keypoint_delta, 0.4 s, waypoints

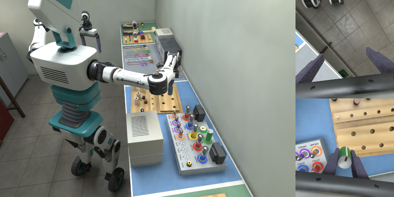R 142 744 959, 0 100 1, 24 -1 97, 32. L -456 634 1377, 0 100 0, -93 0 37, 128. Base. Camera 916, -1 64 77, 100 1 0

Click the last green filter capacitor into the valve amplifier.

R596455374512500527486501467 L500500500 B500500500
